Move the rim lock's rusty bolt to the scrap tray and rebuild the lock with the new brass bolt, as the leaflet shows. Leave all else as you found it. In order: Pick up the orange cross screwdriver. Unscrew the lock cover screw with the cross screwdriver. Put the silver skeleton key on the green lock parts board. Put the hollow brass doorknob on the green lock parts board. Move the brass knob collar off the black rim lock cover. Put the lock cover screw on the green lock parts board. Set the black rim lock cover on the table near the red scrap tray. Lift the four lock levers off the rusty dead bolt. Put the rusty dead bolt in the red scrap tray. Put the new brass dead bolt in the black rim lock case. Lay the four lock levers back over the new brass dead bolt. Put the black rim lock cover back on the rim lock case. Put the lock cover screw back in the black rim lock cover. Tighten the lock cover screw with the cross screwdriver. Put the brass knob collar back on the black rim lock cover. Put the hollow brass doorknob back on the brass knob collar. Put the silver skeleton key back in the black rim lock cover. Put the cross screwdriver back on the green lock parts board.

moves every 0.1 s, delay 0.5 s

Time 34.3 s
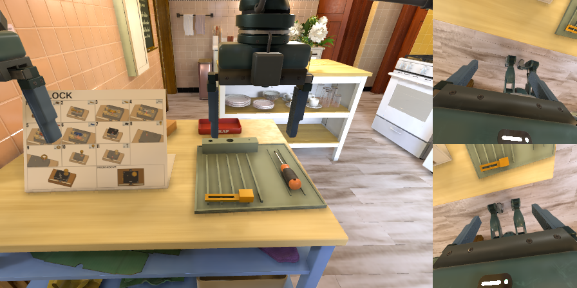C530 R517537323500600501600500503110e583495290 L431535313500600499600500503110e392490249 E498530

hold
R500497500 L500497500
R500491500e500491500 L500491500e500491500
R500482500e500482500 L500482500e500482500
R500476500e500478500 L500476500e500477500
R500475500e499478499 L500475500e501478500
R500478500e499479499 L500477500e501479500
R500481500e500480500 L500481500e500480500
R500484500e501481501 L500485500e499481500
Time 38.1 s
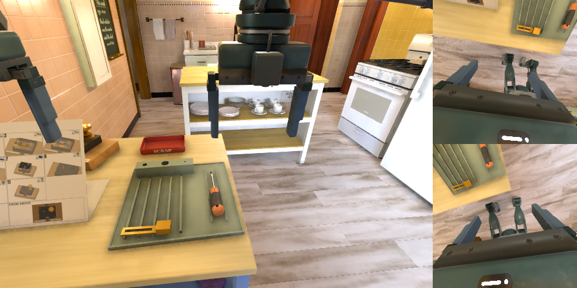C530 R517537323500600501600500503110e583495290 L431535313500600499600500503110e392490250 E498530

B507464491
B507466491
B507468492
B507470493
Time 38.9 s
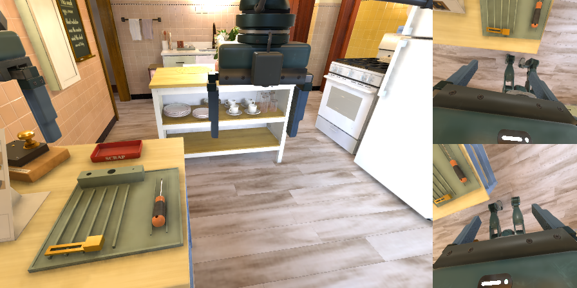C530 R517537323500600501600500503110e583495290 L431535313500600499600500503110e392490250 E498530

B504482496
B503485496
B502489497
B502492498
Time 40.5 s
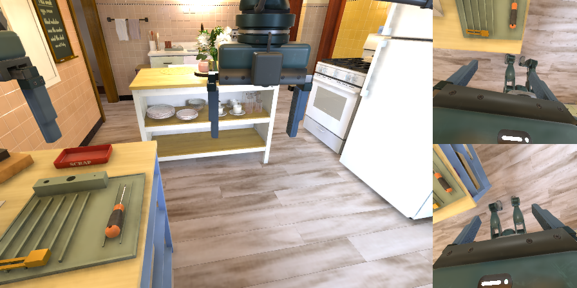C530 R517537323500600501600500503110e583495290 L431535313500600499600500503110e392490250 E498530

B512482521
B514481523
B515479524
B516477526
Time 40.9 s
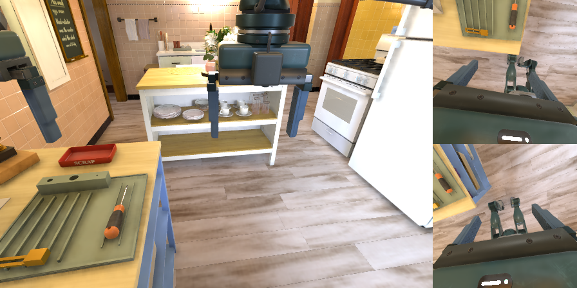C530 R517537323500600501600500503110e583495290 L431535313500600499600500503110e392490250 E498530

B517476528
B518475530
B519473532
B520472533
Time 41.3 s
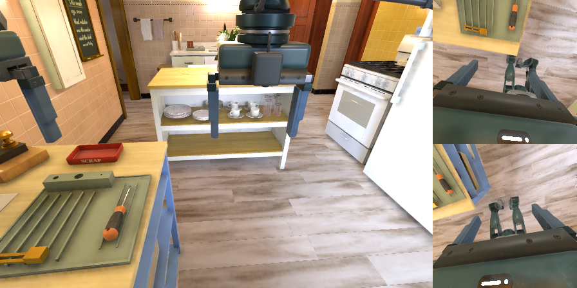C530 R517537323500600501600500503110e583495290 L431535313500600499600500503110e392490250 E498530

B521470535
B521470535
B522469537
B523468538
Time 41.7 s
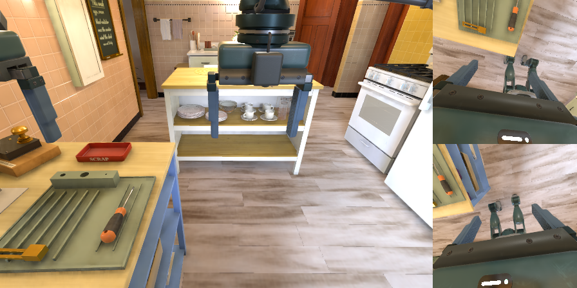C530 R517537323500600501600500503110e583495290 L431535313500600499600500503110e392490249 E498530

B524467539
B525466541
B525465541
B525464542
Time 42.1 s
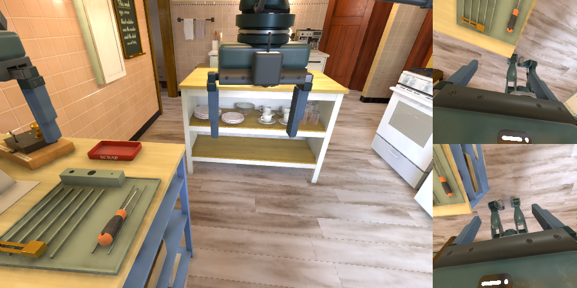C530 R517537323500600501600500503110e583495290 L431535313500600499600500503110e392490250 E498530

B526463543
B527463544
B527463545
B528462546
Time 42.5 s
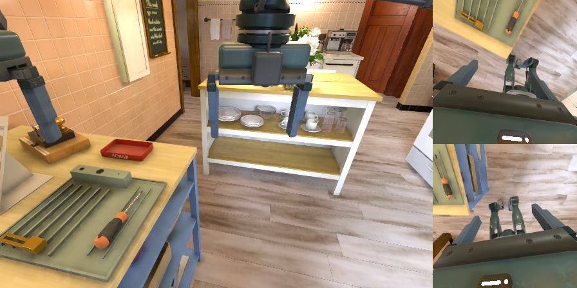C530 R517537323500600501600500503110e583495290 L431535313500600499600500503110e392490249 E498530

B528461546
B528460546
B528461546
B529461546
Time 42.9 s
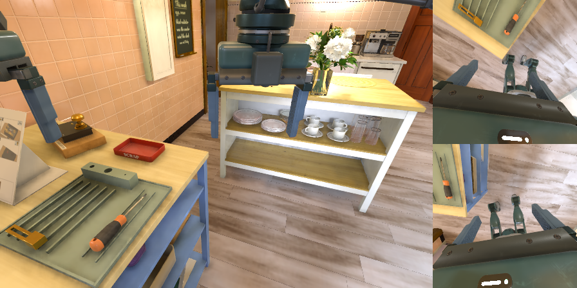C530 R517537323500600501600500503110e583495290 L431535313500600499600500503110e392490249 E498530

B529460547
B529460547
B529460547
B528461546
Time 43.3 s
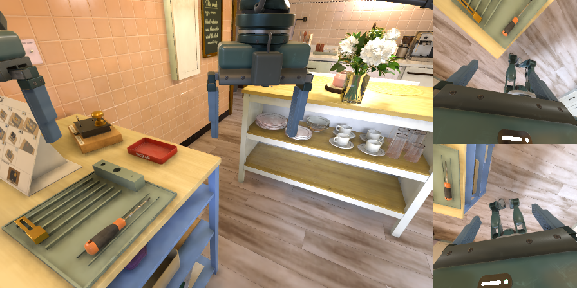C530 R517537323500600501600500503110e583495290 L431535313500600499600500503110e392490249 E498530

B528462546
B528462547
B528461546
B527462544
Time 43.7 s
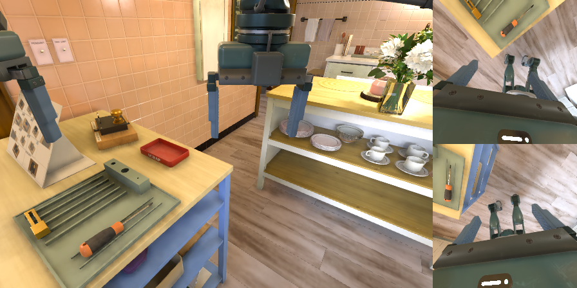C530 R517537323500600501600500503110e583495290 L431535313500600499600500503110e392490250 E498530

B527462544
B527463544
B526464543
B526465542
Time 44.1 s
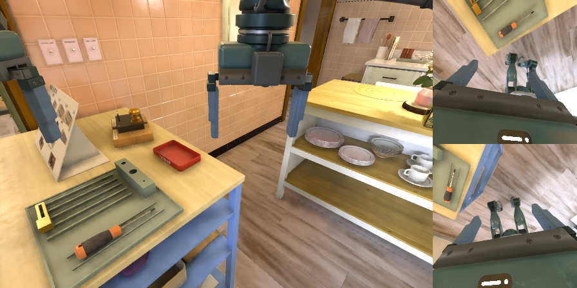C530 R517537323500600501600500503110e583495290 L431535313500600499600500503110e392490249 E498530

B525465541
B524466540
B523467539
B523468538
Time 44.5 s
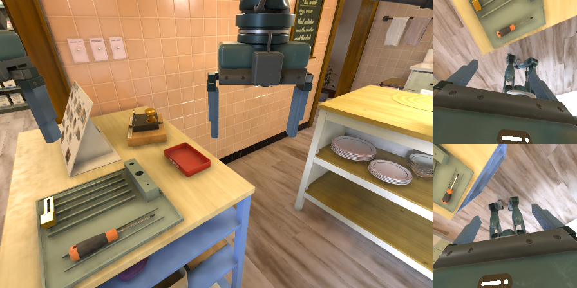C530 R517537323500600501600500503110e583495290 L431535313500600499600500503110e392490249 E498530

B522469536
B521471535
B520472533
B519473532
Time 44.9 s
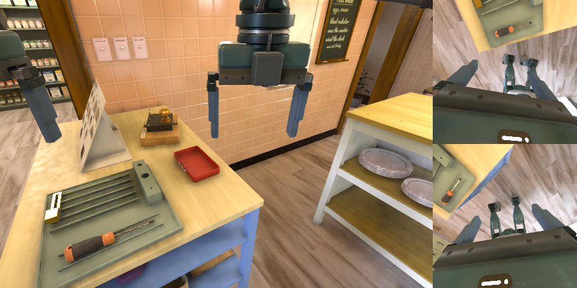C530 R517537323500600501600500503110e583495290 L431535313500600499600500503110e392490250 E498530

B518474530
B518475529
B516477527
B515478526
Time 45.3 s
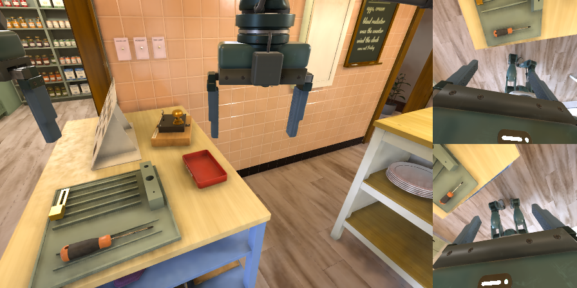C530 R517537323500600501600500503110e583495290 L431535313500600499600500503110e392490250 E498530

B514480524
B513481522
B512483520
B511484518
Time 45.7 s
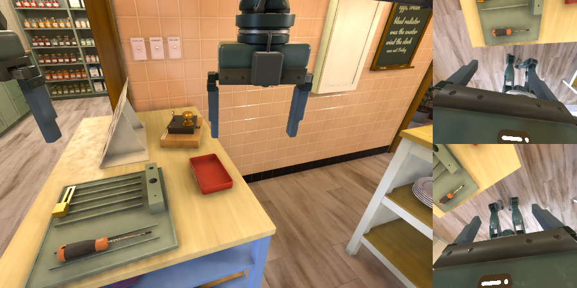C530 R517537323500600501600500503110e583495290 L431535313500600499600500503110e392490249 E498530

B510486516
B508488514
B507489512
B506491511
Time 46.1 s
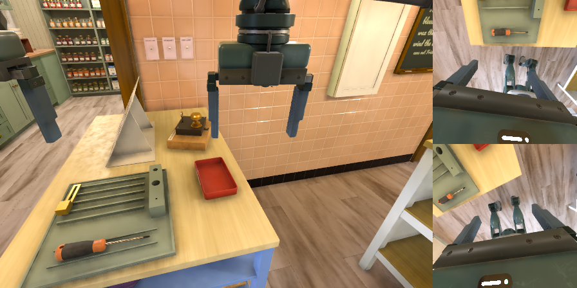C530 R517537323500600501600500503110e583495290 L431535313500600499600500503110e392490249 E498530

B505493508
B503495506
B502496504
hold
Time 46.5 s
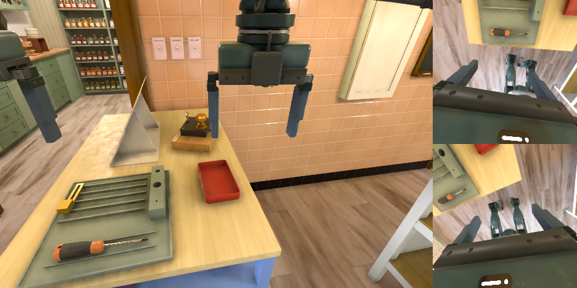C530 R517537323500600501600500503110e583495290 L431535313500600499600500503110e392490249 E498530

hold
hold
hold
E510506
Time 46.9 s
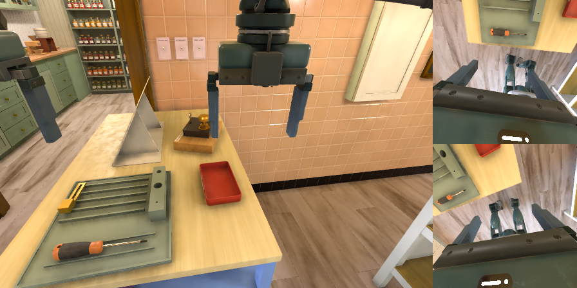C530 R517537323500600501600500503110e583495290 L431535313500600499600500503110e392490249 E498530

E534519
E561534
E577543
E571540
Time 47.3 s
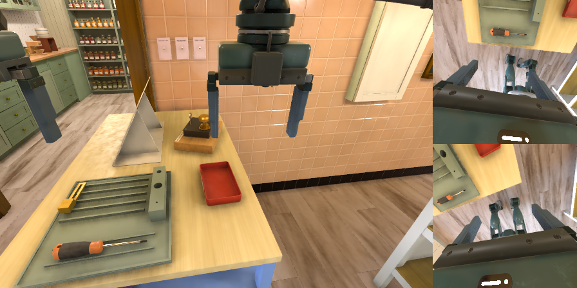C530 R517537323500600501600500503110e583495290 L431535313500600499600500503110e392490250 E498530

E547526
hold
hold
hold
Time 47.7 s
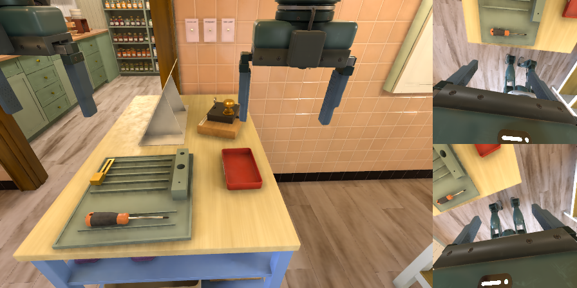C537 R536535319500600501598500482110e594493273 L450533327500600499598500482110e399487272 E510537

hold
hold
hold
hold
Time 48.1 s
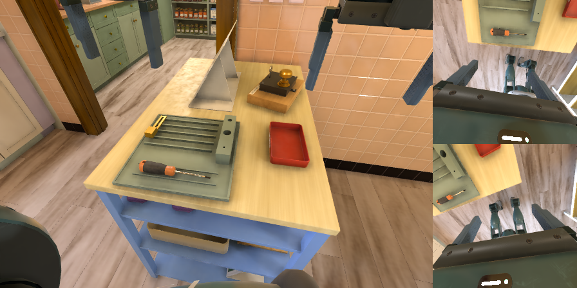C542 R550533313500600501594500467110e600491258 L466531334500600499594500467110e407485289 E519542

L499500500
L497499501501498499500
L494497502502496498500
L491496503502495498500
L488495504502493497500e492501490
L485495505503491496500e490501487
L483494505504489495500e486504486
L480494505504488495500e484506486
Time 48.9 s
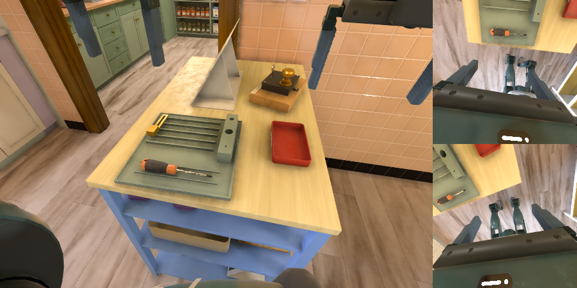C542 R551533313500600501594500467110e600491258 L466531335501600500595499469110e406486288 E519542

L478494506504487494500e483508484
L477494506505486492500e482511483
L476495506505486491500e480514482
L475497505504485490500e481515483
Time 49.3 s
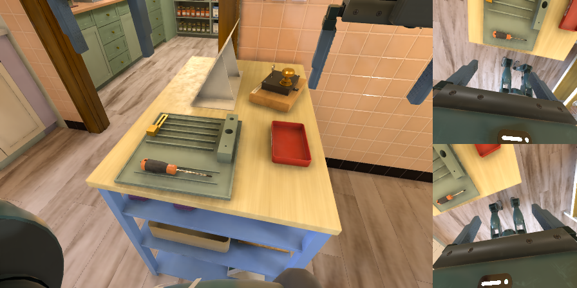C542 R551533313500600501594500467110e600491258 L460528337506600505598495480110e401487283 E519542

L475498505503484489500e480518483
L476500506503484488500e480521485
L478502506503485487500e481524486
L480504506502486487500e482527488
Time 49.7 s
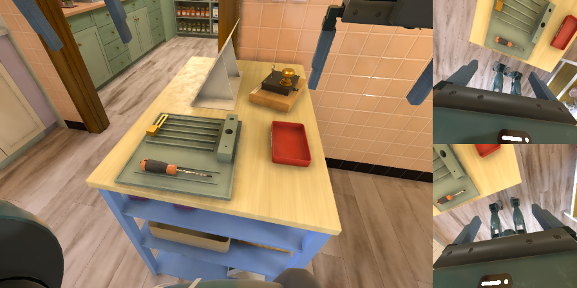C542 R551533313500600501594500467110e600491258 L450526339515598513599485500110e393492276 E519542

L484505507501487486500e484528492
L488506508501488485500
L493508509500489485500
L498508509500490485500e490530501
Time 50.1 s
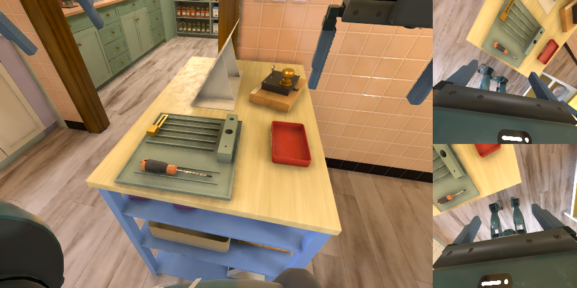C542 R551533313500600501594500467110e600491258 L440526342528593523592467521110e384502269 E519542

L503508510499491485500e492531505
L508507511499493485500e495530510
L514505512498494486500e497527512
L519506512497495487500e500525518
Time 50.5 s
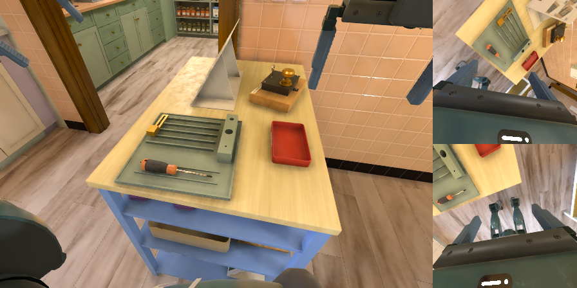C542 R551533313500600501594500467110e600491258 L433528345543585532577448537110e378514267 E519542

L524517510490495490500e503525524
L529532508482494494500e507522532
L532543505476494499500e512521536
Re500499499 L534544501476493504500e516516538
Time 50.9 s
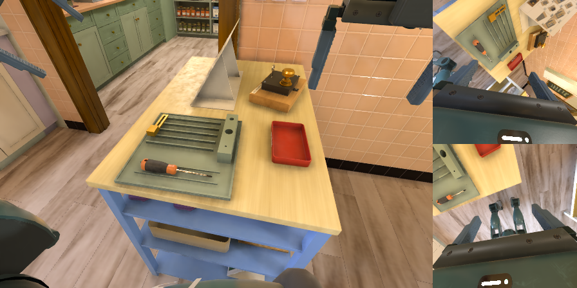C542 R551533313500600501594500467110e600491258 L435531350557574537557433547110e375527271 E519542

L532541498477493508500e518511537
Re499499500 L532537495479492511500e521505536
L529535495482492513500e521501533
Re499499500 L524529494486492515500e522497529
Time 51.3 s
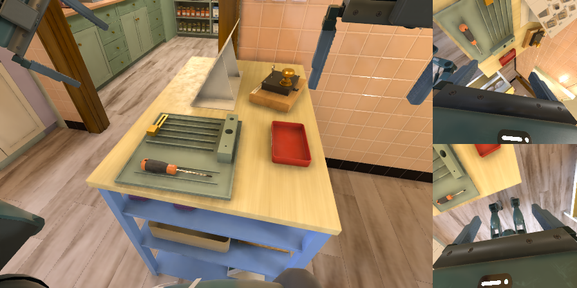C542 R551533313500600501594500467110e600491258 L447541354563573527544438565110e378537284 E519542

Re500501499 L520525494489492516500e522494527
L516521495492492517500e522492524
Re501502501 L513517496495491517500e521490521
L510514496497492516500e520489518
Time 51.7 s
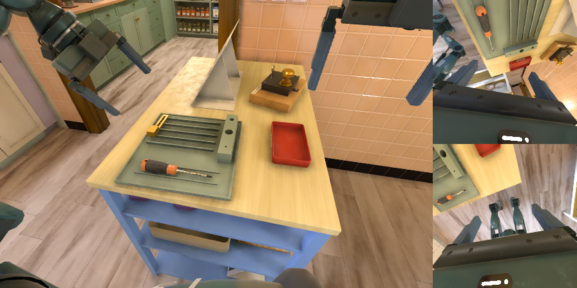C542 R551533313500600501594500467110e600491258 L461559352550586507542469585110e387540299 E519542

L507510498499492514500e518491515
L505507499500493512500e516490512
L503505499501494511500e513489509
L502504500502495510500e512492508
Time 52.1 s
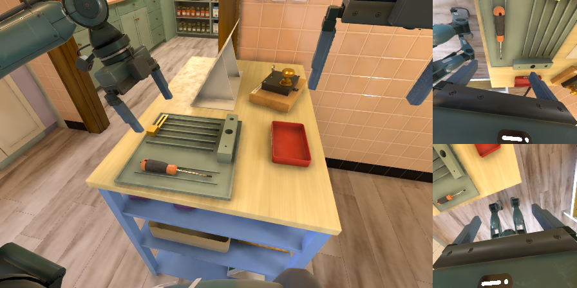C542 R551534313500600501594500467110e600491258 L469570350527596497536492593110e397537310 E519542

L501502500502496507500e510493506
L500502501501497505500
L500501501501498503500
hold
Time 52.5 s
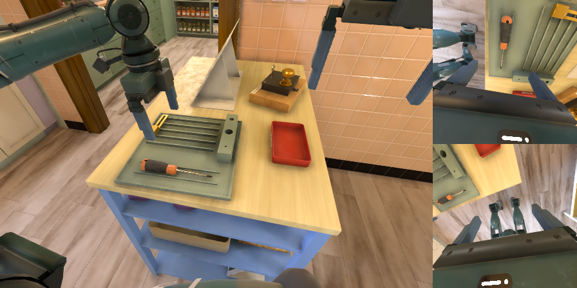C542 R551533313500600501594500467110e600491258 L472573349507600498526500597110e404532316 E519542

hold
hold
hold
hold
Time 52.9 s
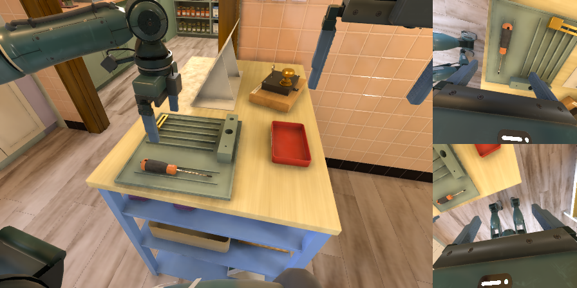C542 R551533313500600501594500467110e600491258 L472575349496600501520500598110e407530318 E519542

L500507499500500500460
L499516499500500500460
L498527499500500500460
L499536498500500500460
L499541498500500500460
L499541498500499500460e498510499
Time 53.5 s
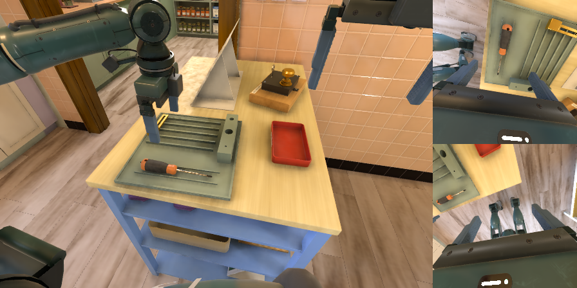C542 R551533313500600501594500467110e600491258 L472575349496600501520500598110e407531318 E519542

L499537498
L499529498
L499521498
L499514499
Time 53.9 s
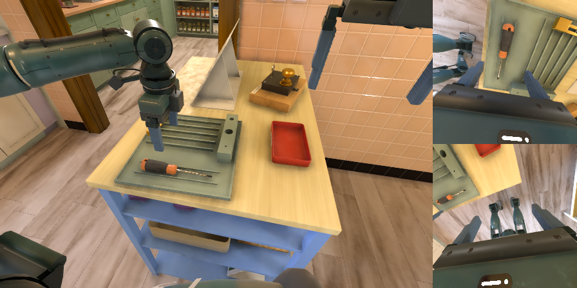C542 R551533313500600501594500467110e600491258 L472588348495600501520500598078e406536317 E519542

L500506500
L500502500
hold
hold
